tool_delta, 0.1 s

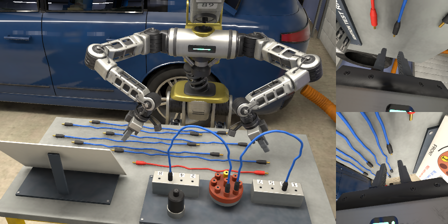R -179 872 1083, -55 83 6, -12 0 -99, 28. L 383 874 1015, 54 84 -8, 13 1 99, 28. Base. Camera 970, 0 57 82, 100 0 0

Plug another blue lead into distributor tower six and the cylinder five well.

R492499532499486500500 L515501516500487500500 B500500500
